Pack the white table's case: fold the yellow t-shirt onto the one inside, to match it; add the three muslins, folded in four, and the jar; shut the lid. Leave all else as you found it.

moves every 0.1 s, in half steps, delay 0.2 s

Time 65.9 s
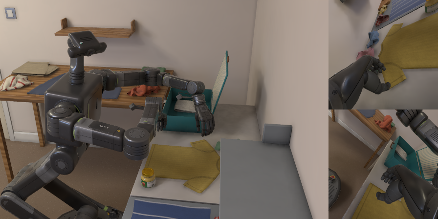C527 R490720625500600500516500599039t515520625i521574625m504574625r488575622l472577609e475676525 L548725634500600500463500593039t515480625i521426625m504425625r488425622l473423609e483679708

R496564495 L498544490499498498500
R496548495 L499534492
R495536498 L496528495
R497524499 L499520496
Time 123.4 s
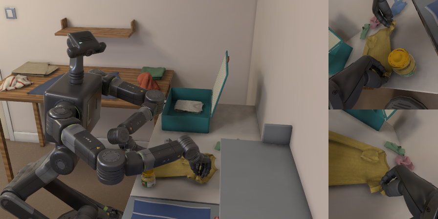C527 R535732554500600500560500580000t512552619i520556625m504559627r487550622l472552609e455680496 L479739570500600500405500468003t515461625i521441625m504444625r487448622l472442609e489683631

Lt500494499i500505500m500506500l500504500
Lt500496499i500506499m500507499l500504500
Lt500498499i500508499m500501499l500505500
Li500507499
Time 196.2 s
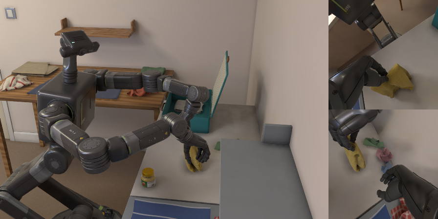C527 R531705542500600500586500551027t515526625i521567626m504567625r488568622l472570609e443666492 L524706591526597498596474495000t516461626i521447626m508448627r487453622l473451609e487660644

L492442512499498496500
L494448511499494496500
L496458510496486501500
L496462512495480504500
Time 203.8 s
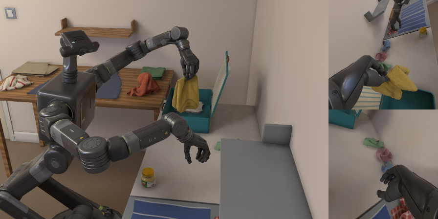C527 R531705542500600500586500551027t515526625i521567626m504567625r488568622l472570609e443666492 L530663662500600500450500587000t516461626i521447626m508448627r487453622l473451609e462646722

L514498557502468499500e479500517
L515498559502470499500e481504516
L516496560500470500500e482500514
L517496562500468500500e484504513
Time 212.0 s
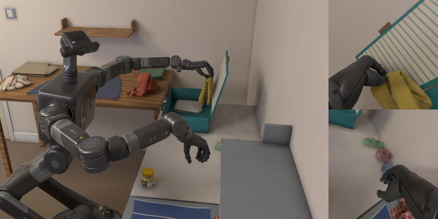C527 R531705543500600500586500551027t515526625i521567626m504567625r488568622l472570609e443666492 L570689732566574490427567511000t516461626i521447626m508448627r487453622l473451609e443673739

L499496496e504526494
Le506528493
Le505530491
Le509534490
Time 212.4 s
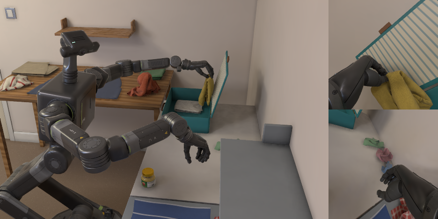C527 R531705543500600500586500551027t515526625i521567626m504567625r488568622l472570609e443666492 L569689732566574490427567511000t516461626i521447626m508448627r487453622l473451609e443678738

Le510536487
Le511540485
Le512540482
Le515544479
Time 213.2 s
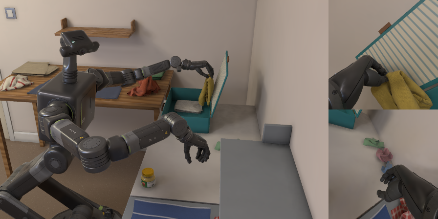C527 R531705543500600500586500551027t515526625i521567626m504567625r488568622l472570609e443666492 L569689732566574489427567511000t516461626i521447626m508448627r487453622l473451609e446693733

L497520486
L496522489
L491522495500502500500
L482518503
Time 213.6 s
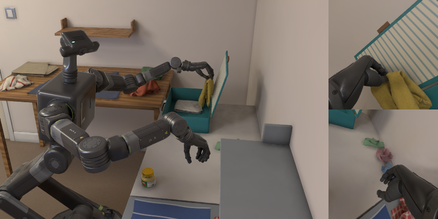C527 R531705543500600500586500551027t515526625i521567626m504567625r488568622l472570609e443665492 L569691731566574490427567511000t516461626i521447626m508448627r487453622l473451609e448699729

L473518507
L468514506
L468512506
L468512506
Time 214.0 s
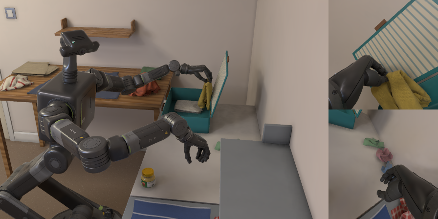C527 R531705543500600500586500551027t515526625i521567626m504567625r488568622l472570609e443666492 L567696731566574489427567512000t516461626i521447626m508448627r487453622l473451609e445701730

L468512506
L468512506
L470510506
L469512504
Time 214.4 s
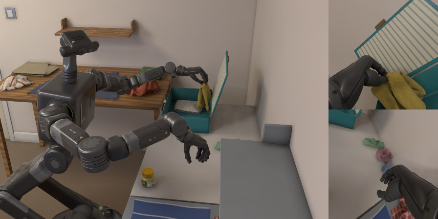C527 R531705543500600500586500551027t515526625i521567626m504567625r488568622l472570609e443666492 L561699733566574489427567512000t516461626i521447626m508448627r487453622l473451609e438703733

L469510504501500502500
L469512504501500504500
L469512504501500504500
L469514504500500504500
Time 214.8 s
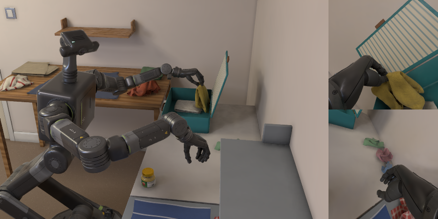C527 R531705543500600500586500551027t515526625i521567626m504567625r488568622l472570609e443666492 L555702734566574489427567512000t516461626i521447626m508448627r487453622l473451609e432704734

L469512504500500504500
L471512503500500506500
L471514503
L471514503502500506500
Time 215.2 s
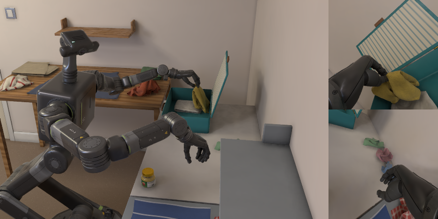C527 R531705543500600500586500551027t515526625i521567626m504567625r488568622l472570609e443666492 L550705735564576489425565512000t516461626i521447626m508448627r487453622l473451609e427704736

L473514502
L481506501501500504500
hold
hold
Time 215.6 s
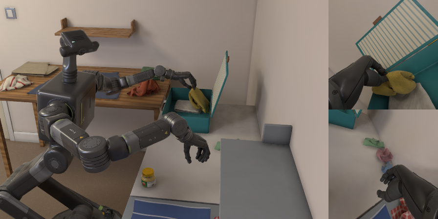C527 R531705543500600500586500551027t515526625i521567626m504567625r488568622l472570609e443666492 L544708736561578490422562512000t516461626i521447626m508448627r487453622l473451609e422705737

hold
hold
L497498499
L490506502501500508500
L480514504503500518500
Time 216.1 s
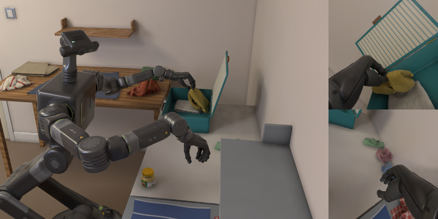C527 R531705543500600500586500551027t515526625i521567626m504567625r488568622l472570609e443666492 L543709736560579490422561513000t516461626i521447626m508448627r487453622l473451609e421705737

L475518503504500526500
L475516502504500526500
L477516503504500526500
L479516502504500526500
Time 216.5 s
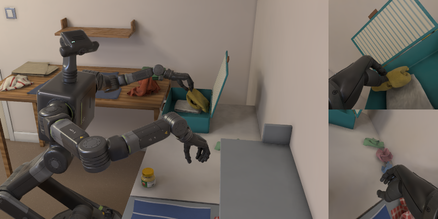C527 R531705543500600500586500551027t515526625i521567626m504567625r488568622l472570609e443666492 L540712737550586492415551514000t516461626i521447626m508448627r487453622l473451609e420702738

L481514501504500526500
L483514500504500526500
L485512500504500526500
L485510500504500526500e516446513
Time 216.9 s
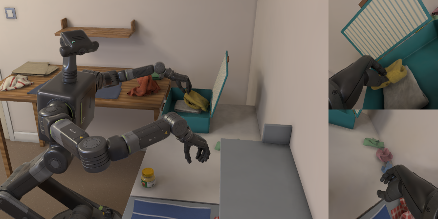C527 R531705543500600500586500551027t515526625i521567626m504567625r488568622l472570609e443666492 L535717738534594494407535515000t516461626i521447626m508448627r487453622l473451609e421695741

L487510499504500526500
L487510501504500526500
L487510501504500526500
L488510503504500526500
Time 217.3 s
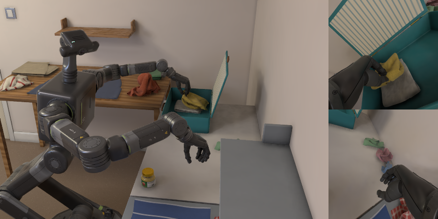C527 R531705543500600500586500551027t515526625i521567626m504567625r488568622l472570609e443666492 L532720738517599497403517515000t516461626i521447626m508448627r487453622l473451609e423686744

L488510503505500528500
L489510500505500528500
L490510497504500526500
L490510497506500526500
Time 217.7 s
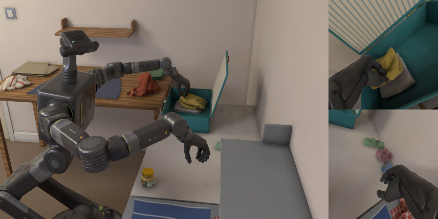C527 R531705543500600500586500551027t515526625i521567626m504567625r488568622l472570609e443666492 L530722739498600500401498516000t516461626i521447626m508448627r487453622l473451609e429682743

L491512499506500526500
L491512499505500528500
L491512499505500528500
L493510499504500526500
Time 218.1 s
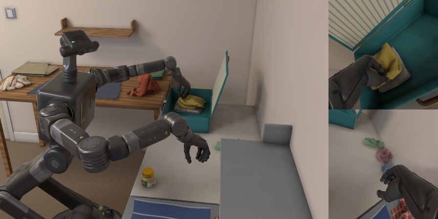C527 R531705543500600500586500551027t515526625i521567626m504567625r488568622l472570609e443666492 L528725739480598503403480515000t516461626i521447626m508448627r487453622l473451609e437686739

L495506498
hold
hold
hold
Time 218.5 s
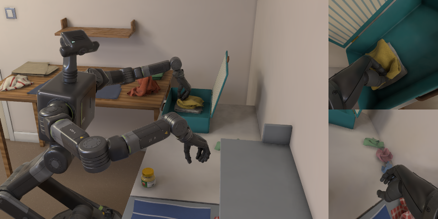C527 R531705543500600500586500551027t515526625i521567626m504567625r488568622l472570609e443666492 L526727739467594505407466515000t516461626i521447626m508448627r487453622l473451609e445689735

hold
L497498499501500502500
hold
L497496499
hold
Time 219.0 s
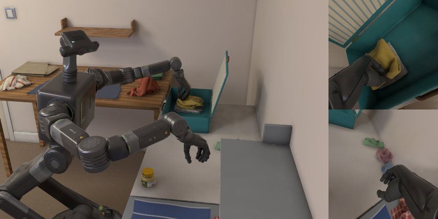C527 R531705543500600500586500551027t515526625i521567626m504567625r488568622l472570609e443666492 L526727739466594505407466514000t516461626i521447626m508448627r487453622l473451609e445689735

L496500500
L495506498
L492510497501502502500
L492508497
L490508497
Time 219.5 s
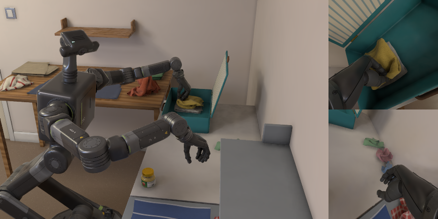C527 R531705543500600500586500551027t515526625i521567626m504567625r488568622l472570609e443666492 L526728739466594505407465514000t516461626i521447626m508448627r487453622l473451609e445689735

L490508497501500502500
L493506499
L497502497
hold
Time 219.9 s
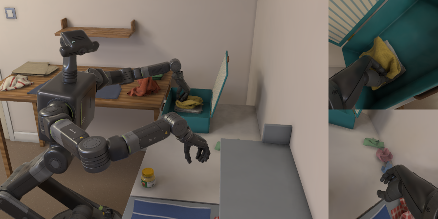C527 R531705543500600500586500551027t515526625i521567626m504567625r488568622l472570609e443666492 L524730739465593506408464515000t516461626i521447626m508448627r487454622l473451609e444689736

hold
L497498499
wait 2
Lt504463480i498520490m497511493r500496500l499498500
Lt501484492i500502498m497500497r500492500l498490501
Lt499506498i500490499m498489499r499483500l499483501
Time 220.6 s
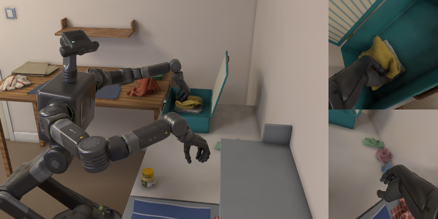C527 R531705543500600500586500551027t515526625i521567626m504567625r488568622l472570609e443666492 L524731739464593506408464515000t516461626i521447626m508448627r488454622l473451609e444689735

Lt499513499i499485500m500487499r500486500l500487500
Lt499516500i499488499m500486500r501488500l501494499
Lt500510501i499491499m500489501r501488500l501495499
Lt500503500m500491501r500490500
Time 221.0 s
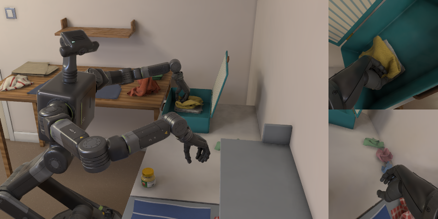C527 R531705543500600500586500551027t515526625i521567626m504567625r488568622l472570609e443666492 L524731739464593506408464515010t515465624i521439625m504440624r487441621l471436610e444689735

Lt500499500i500496500m499493501r500492501
Lm499495502
Li501499501
Lr499497501
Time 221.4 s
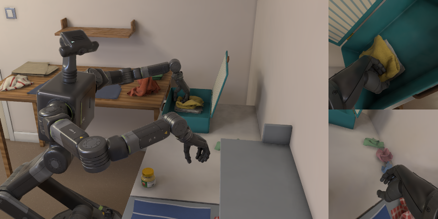C527 R531705543500600500586500551027t515526625i521567626m504567625r488568622l472570609e443666492 L524730739464593506408464515027t515473624i520431624m504432624r488431621l472431609e444689735

Li500500501m500497502r499498501
Li500500501r499499501
L497500499i500501500m500497502
Li500501501m500497502r500499501
Lm500498502r500499501
L497496499r500500501
L496490500i501501499
L496482500
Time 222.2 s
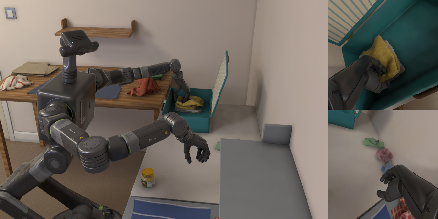C527 R531705543500600500586500551027t515526625i521567626m504567625r488568622l472570609e443666492 L524730739465593506408464515025t515473624i521433626m504433626r488431622l472431609e443689736

L496472500m500499500
L495464498r500501500
L497460497i499500500m500502498r500502499
L499454496500500496500
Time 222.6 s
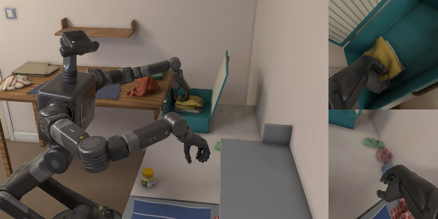C527 R531705543500600500586500551027t515526625i521567626m504567625r488568622l472570609e443666492 L524727739464593506408464515025t515473624i522434625m504431627r487431622l472431609e444688736

L500448494500500489500m500502499
L503442490498500486500
L504440488498500484500
L507442484496500484500
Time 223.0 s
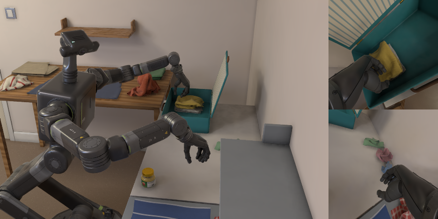C527 R531705543500600500586500551027t515526625i521567626m504567625r488568622l472570609e443666492 L524718738468595506406468515024t515473624i521434625m504433625r487433621l472431609e443686737

L508448482496502484500
L508456477497504486500
L506462472498508490500
L502464462499510492500
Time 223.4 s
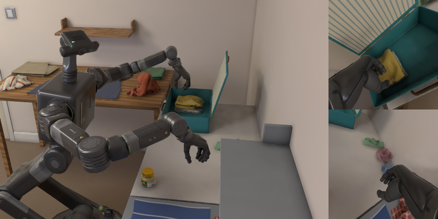C527 R531705543500600500586500551027t515526625i521567626m504567625r488568622l472570609e443666492 L526708735479598504404478517024t515473624i521434625m504434625r487433621l472431609e442684738

L503466454497510493500
L501468444496510491500
L500470435496510491500
L499472427499510492500
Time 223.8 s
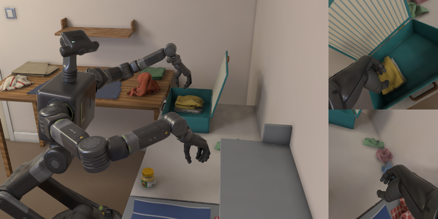C527 R531705543500600500586500551027t515526625i521567626m504567625r488568622l472570609e443666492 L528701728485599503404484523024t515473624i521434625m504434625r487433621l472431609e443683738

L498472421497510493500
L497474413497512493500
L497478406497512493500
L496482398497512493500
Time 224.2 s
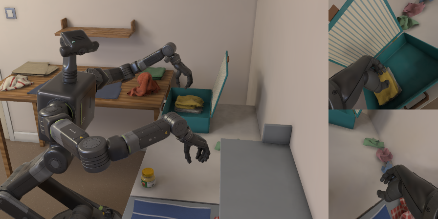C527 R531705543500600500586500551027t515526625i521567626m504567625r488568622l472570609e443666492 L528696714491600503405490530024t515473624i521434625m504434625r487433621l472431609e445684736

L495484392497510493500
L492488385496510491500
L493490382496510491500
L494494410498508494500
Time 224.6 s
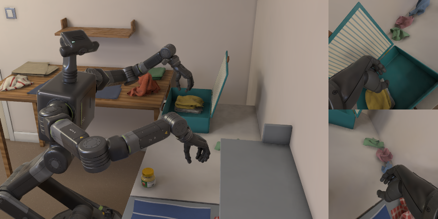C527 R531705543500600500586500551027t515526625i521567626m504567625r488568622l472570609e443666492 L528693694496600501407496537024t515473624i521434625m504434625r487433621l472431609e450687733

L495494455
L496498491
hold
hold
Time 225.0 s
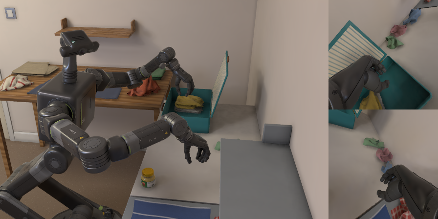C527 R531705542500600500586500551027t515526625i521567626m504567625r488568622l472570609e443666492 L527693679499600501409499541024t515473624i521434625m504434625r487433621l472431609e456690727

hold
R512508530500504500500t500502500i500498500m500499500r500499500l500498500 L494492490491500499500t500502500i500498500m500498500r500498500l500498500
R525518561500510500500 L488486481483500500500t500508500i500492500m500492500r500492500l500492500
R531526582500512500500m500499500 L485482478479500502500t500510500i500490500m500490500r500490500l500490500
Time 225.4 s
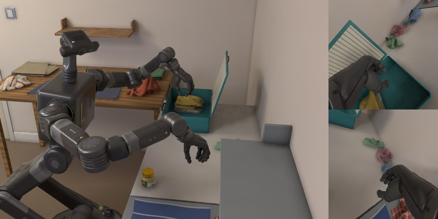C527 R531705543500600500586500551027t515526625i521567626m504567625r488568622l472570609e443666492 L527693679499600500409499541024t515473624i521434625m504434625r487433621l472431609e456690727

R533524582499514498500 L484484483480500504500e493502505
R532526580499514498500 L484484481478500505500
R532526580502512499500e547500559 L484484483477500503500
R532524580502512499500 L484488483477500503500
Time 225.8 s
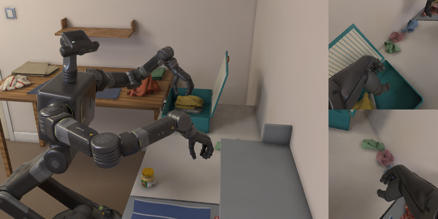C527 R537710558500600500590501544023t515528625i521566626m504566625r488567622l472568609e451667500 L525690675498599486409503541043t515482624i521424625m504424625r487423622l472421609e455691728

R534524579499512498500 L486490486479500502500
R534524579499514498500 L487494488480500504500
R533524577499512498500 L488496492480500504500
R534524579502512499500 L486498493478498505500
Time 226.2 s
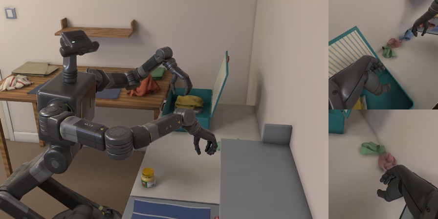C527 R544716574500600500593500536023t515528625i521566626m504566625r488567622l472568609e461667512 L522688672496596472409508540044t515483624i521423625m504423625r487423622l472421609e452693729

R536524578502510499500 L487498494480496504500
R536524578500510500500 L486498497481496506500
R535524576499510498500e527508599 L488498496481496506500
R535524576499510498500e521508606 L488500496481496506500
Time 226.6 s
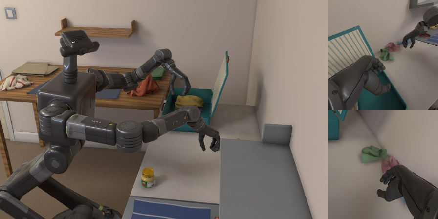C527 R552721590499600500596500529023t515528625i521566626m504566625r488567622l472568609e468670528 L520688670494591459408511537044t515483624i521423625m504423625r487423622l472421609e449696730

R537522576501510497500 L488500496483496505500
R536522572501508497500 L488498498483496505500
R533520566499508498500 L488498498484496504500
R530516557499508498500 L490498497487498505500
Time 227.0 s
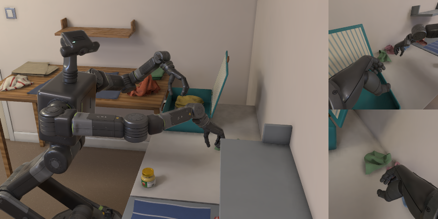C527 R559726605499600500597500522023t515528625i521566626m504566625r488567622l472568609e472672548 L518688669492585448406511533044t515483624i521423625m504423625r487423622l472421609e445699731

R519510542 L491498499491498504500
R507506519 L494498500491498504500
R499502503 L493498499492498501500
L494498496492498501500
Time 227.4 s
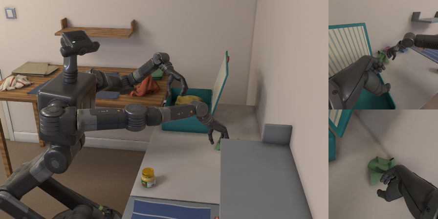C527 R565729615500600500598500519023t515528625i521566626m504566625r488567622l472568609e470674575 L516688669490580440405511530044t515483624i521423625m504423625r487423622l472421609e443701731

hold
hold
hold
hold
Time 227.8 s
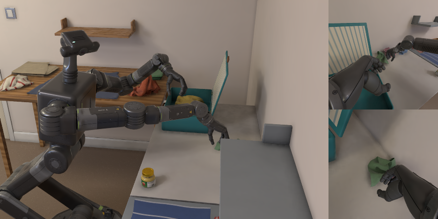C527 R565730615500600500598500518023t515528625i521566626m504566625r488567622l472568609e469675580 L516688669490577437405512529044t515483624i521423625m504423625r487423622l472421609e441703731

L497498499
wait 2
R494496496e504500488 L497496497
R493496494e509500468 L496496495 B501502500
R491496489e512500454 L494498490 B501504500
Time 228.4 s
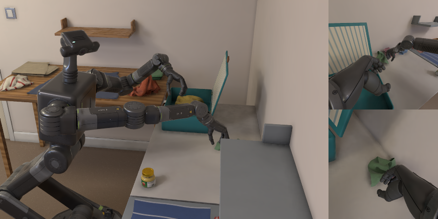C527 R565730615500600500598500518023t515528625i521566626m504566625r488567622l472568609e468675580 L516688669490577437405512529044t515483624i521423625m504423625r487423622l472421609e441703731

R490498487e512502450 L493498488 B502506500
R488498486e510500451 L490498485 B502508499
R485498480e509500449 L488498481 B503510499
R487496477e508498449 L487498477 B504511499
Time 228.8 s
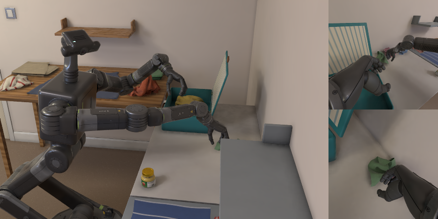C527 R565729615501600500598500518023t515528625i521566626m504566625r488567622l472568609e471675574 L516688669490577437405512529044t515483624i521423625m504423625r487423622l472421609e442703733

R483496474 L484498476 B504512500
R484498472 L484498470 B504514500
R484496470 L482496471 B505515499
R482496471 L482496471 B505515499
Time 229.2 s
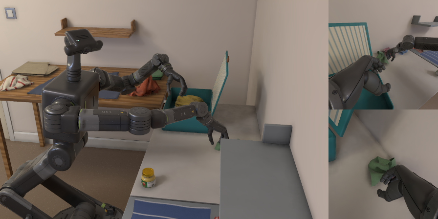C527 R565730615500600500598500518023t515528625i521566626m504566625r488567622l472568609e475674567 L516688669490577437405512529044t515483624i521423625m504423625r487423622l472421609e444703736

R481498469 L484498470 B505515499
R481498469 L482498466 B505516499
R481496469 L478496468 B505516499
R482498471 L482498471 B505516499
